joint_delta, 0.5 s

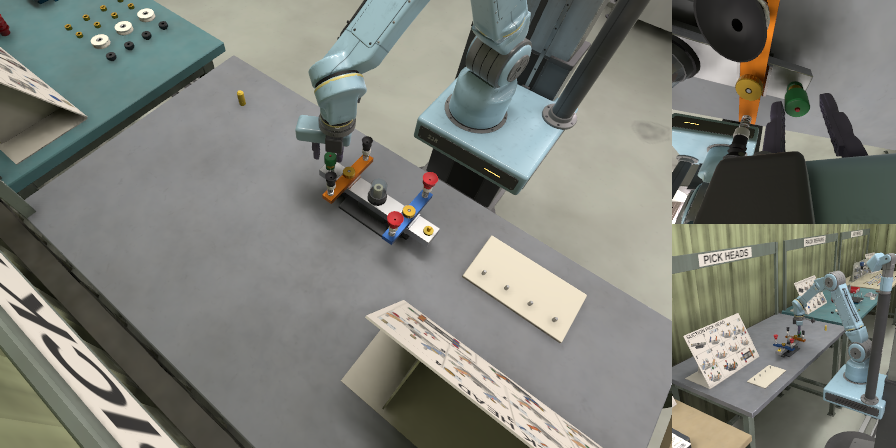R joints 12 25 -4 108 -13 56 -61, 514 -118 102, -1 0 -100, 50 -87 0, 36. Torso joints 482. Base. Camera 951 228 775, -40 -31 -86, -63 78 1

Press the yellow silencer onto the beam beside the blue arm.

R555483492456478573415500 B500500500
